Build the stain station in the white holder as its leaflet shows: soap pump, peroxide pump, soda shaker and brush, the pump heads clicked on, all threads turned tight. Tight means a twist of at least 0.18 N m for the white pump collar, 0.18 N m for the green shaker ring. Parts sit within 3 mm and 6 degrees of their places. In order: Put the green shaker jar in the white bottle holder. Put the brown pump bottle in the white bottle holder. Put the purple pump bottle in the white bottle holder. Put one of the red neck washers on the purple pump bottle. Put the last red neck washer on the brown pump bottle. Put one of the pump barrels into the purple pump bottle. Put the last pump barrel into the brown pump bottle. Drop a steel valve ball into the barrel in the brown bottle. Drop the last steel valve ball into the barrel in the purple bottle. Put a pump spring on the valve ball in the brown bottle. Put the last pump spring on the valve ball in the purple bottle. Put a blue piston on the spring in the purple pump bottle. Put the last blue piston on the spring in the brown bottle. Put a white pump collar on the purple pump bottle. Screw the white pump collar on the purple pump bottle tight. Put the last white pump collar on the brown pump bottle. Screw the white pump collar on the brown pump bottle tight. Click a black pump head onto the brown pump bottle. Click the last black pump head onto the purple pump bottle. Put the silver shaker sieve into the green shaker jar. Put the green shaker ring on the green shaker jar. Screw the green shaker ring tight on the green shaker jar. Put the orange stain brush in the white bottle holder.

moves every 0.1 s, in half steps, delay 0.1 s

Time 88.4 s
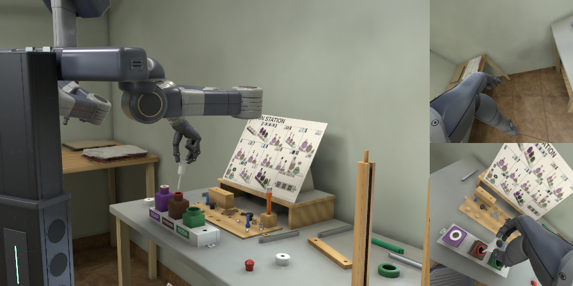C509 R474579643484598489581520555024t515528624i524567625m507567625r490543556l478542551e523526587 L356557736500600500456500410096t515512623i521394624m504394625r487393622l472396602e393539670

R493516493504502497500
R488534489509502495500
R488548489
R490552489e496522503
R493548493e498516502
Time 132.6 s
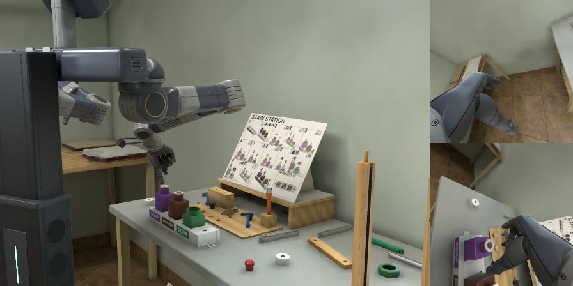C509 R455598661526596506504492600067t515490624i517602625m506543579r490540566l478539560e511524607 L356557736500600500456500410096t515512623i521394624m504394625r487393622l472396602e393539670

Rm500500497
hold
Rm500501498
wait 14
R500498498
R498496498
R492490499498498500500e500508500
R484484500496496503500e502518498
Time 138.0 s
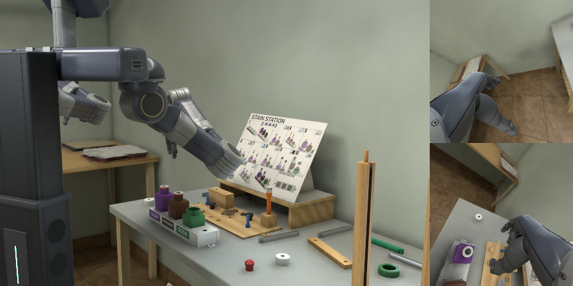C509 R463580670504600504472497596044t516508619i516590626m506544575r490540566l478539560e507569588 L356557736500600500456500410096t515512623i521394624m504394625r487393622l472396602e393539670

R542558541507494493500t501512490i501490484e498512482
R542558541507492493500t501511496i502491491
R542558541507492493500t501511499i502490496
R540558541507494493500t501508500i501491499
R540558541507494493500t501505500
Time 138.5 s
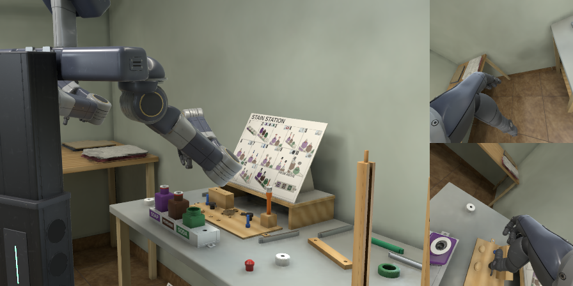C509 R476598683511599511465494593016t517526607i517571608m506544575r490540566l478539560e505573584 L356557736500600500456500410096t515512623i521394624m504394625r487393622l472396602e393539670

R542558541507494493500i500495500
R542558541507492493500t499495499i500497499m500500499r500500499l501500499
R540556541507492493500t499497500i500497500r499500500l501500500
R542556541507494493500t499497499i500499499
R540556539507494493500t500501499i500498499m500500498r500500499l500500499
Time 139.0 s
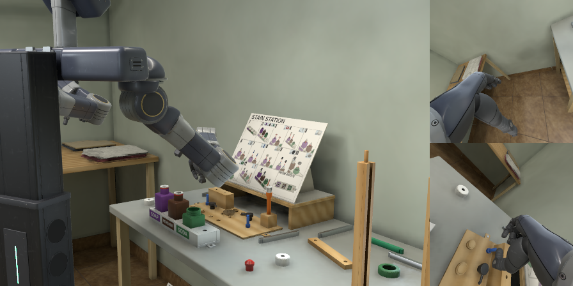C509 R488615696516597517458491590014t517525606i517566608m506543574r490540566l479539559e503573588 L356557736500600500456500410096t515512623i521394624m504394625r487393622l472396602e393539670

R535548534507494493500t500501500i500499500m500500501r500500501l500500501e494490527
R528536527505496493500t500502500i500498500m500500499r500500499l500500499
R516518514t501502501i500500501m500500502r500500501l500500501
Rt500502500i500498500m500500501r500500499l500500499
R500498498t501502500i500501500r500500501l500500501
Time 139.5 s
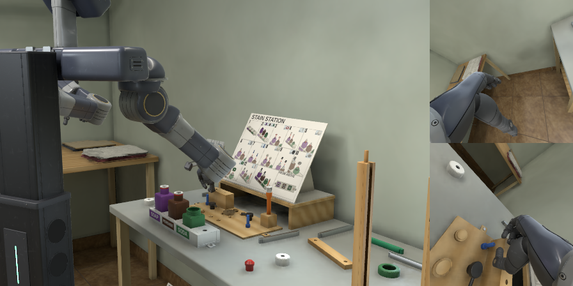C509 R494623702520596521455490589011t517528606i518565608m506543574r490540565l478539559e502572592 L356557736500600500456500410096t515512623i521394624m504394625r487393622l472396602e393539670

hold
R499502496i500501500
R497516496
R497530496
R498532498
R500526498
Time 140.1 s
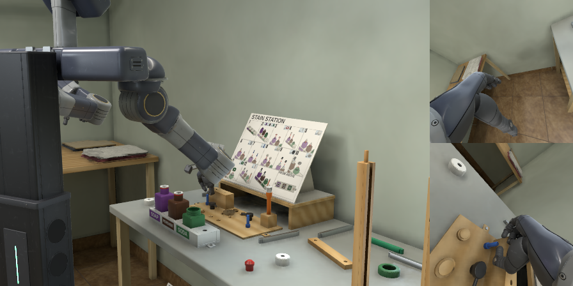C509 R494627702520596520455490589010t518529606i518566608m506543574r490540566l478539560e500573592 L356557736500600500456500410096t515512623i521394624m504394625r487393622l472396602e393539670

R499514496
hold
hold
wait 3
R498500498t500505500i501495500
R498502498
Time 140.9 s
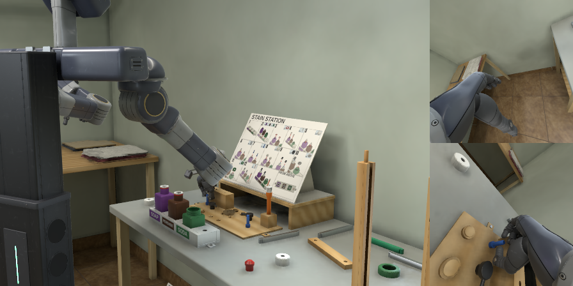C509 R494630702520596521455490589010t518529606i518566608m506543574r490540566l478539560e499574592 L356557736500600500456500410096t515512623i521394624m504394625r487393622l472396602e393539670

Ri501495500
Ri500495500
Ri500495500
Rt500501500i500495500
Rt500502500i501495500
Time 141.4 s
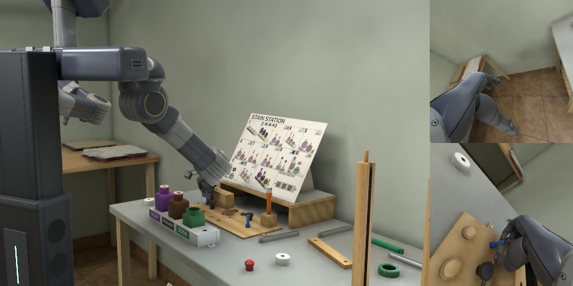C509 R494631702520596521455490589001t518534606i518558608m506543574r490540566l478539560e499574592 L356557736500600500456500410096t515512623i521394624m504394625r487393622l472396602e393539670

R500498498t500499499i500499499
Rt500501498i500498498m500500498r500500498l501500498
Ri500499498m500500497r500500497l501500497
Rt500503499i500498499m500500497
R499494496m500500497r500500497l500500498
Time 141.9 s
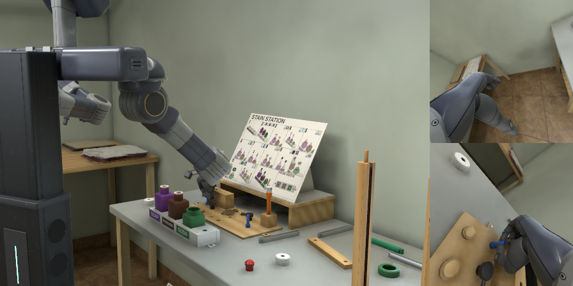C509 R494631702520596521455490589000t518535605i519556607m506543572r490540564l479539558e499574592 L356557736500600500456500410096t515512623i521394624m504394625r487393622l472396602e393539670

R495476493502498502500m500500497l500501498
R488456483r500501498
R471440464504500501500
R452434446506500503500e513518448
R441436435507500505500
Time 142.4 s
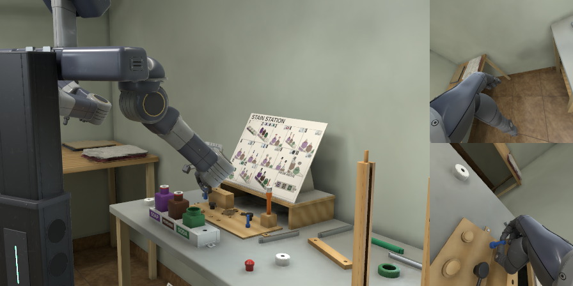C509 R491623698519596523454488588000t517535606i519556608m506543569r490541561l479540556e501575587 L356557736500600500456500410096t515512623i521394624m504394625r487393622l472396602e393539670

R438440430507500505500
R436442430507500505500
R436442432507500505500
R436444430506500503500
R436446428506500503500e472526457
